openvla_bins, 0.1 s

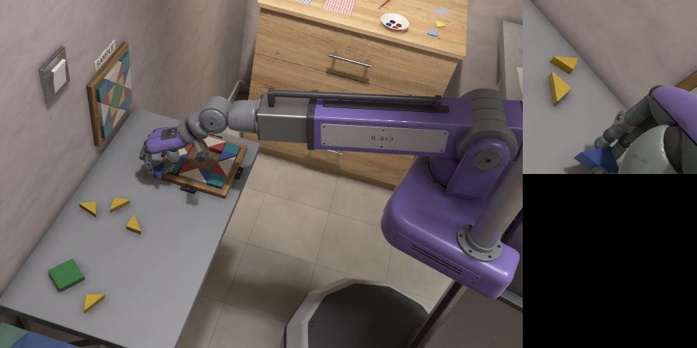R -256 -12 1361, -23 64 73, -97 -17 -15, 15, tips 15 32 121, 24 62 123, 6 63 123, -8 29 64, -17 31 56. Base. Camera 1071, 12 -67 -73

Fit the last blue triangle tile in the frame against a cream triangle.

141 119 138 131 118 117 0 128 128 128 128 128 128 128 128 128 128 128 128 128 128 128 128 128 128
